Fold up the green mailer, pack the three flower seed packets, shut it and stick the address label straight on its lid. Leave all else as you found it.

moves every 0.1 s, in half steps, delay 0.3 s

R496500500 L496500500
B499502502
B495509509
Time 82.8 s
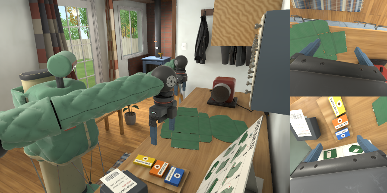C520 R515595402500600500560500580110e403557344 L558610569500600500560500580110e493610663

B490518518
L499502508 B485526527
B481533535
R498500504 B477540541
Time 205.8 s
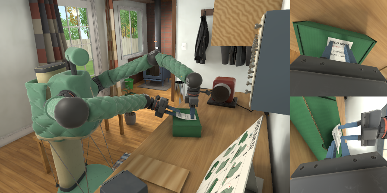C520 R546619502593534488534406496016e435570404 L564624501500600500487500401037e518556615

R433476467e425490465 L486498501
R438476454e412500457 L468484503
R443476442e402508455 L457486504
R448478437e398516456 L455502506
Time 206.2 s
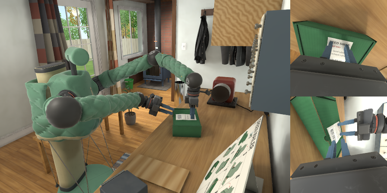C520 R535615501593534488534406496016e428568400 L564624501500600500487500401037e518556615

R463484446e415516466 L472524503
R480492462e440512478 L492532501
R492500479 L504526498
L500514498
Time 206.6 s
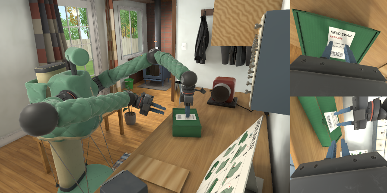C520 R523609490593534488534406496016e409570391 L556622502500600500487500401037e517553618

L486496501
R504504498 L468482503
L457486506
L457504506
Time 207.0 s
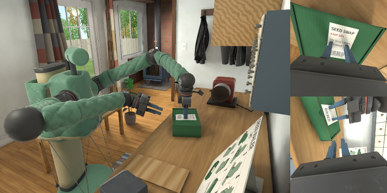C520 R519608486593534488534406496016e401572388 L555624502500600500487500401037e517553619

L474524504
L494530501
L502524500
L502506498
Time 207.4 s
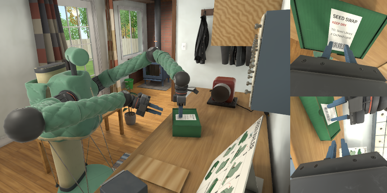C520 R519608485593534488534406496016e401572388 L546623503500600500487500401037e516550622

hold
hold
hold
hold
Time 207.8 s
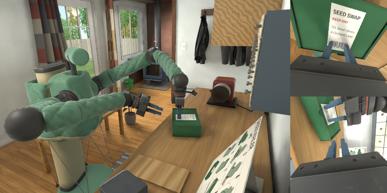C520 R520608485593534488534406496016e401572388 L546625503499600500487500401037e517551622

R502504500500500500527 L502482500
R502504500500500500540 L502456504500500500503
R502502500500500500540 L503434528
R502502500500500500540 L506428559500500500515
R502502500500500500529 L508436587
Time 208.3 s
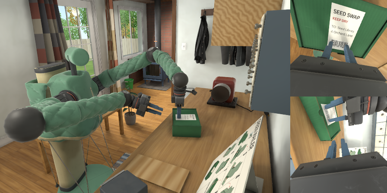C520 R520608485593534488534406496016e401572388 L546622503499600500487500401037e516550622

L509452599500500500512
L508462605e478472602
L508464603500500502506e474474602
L504472581
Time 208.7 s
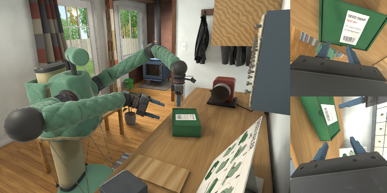C520 R519608485593534488534406496070e401572388 L546608516500600500487500401062e514544633

L505482557
L504492526
L503498506502500500500
hold
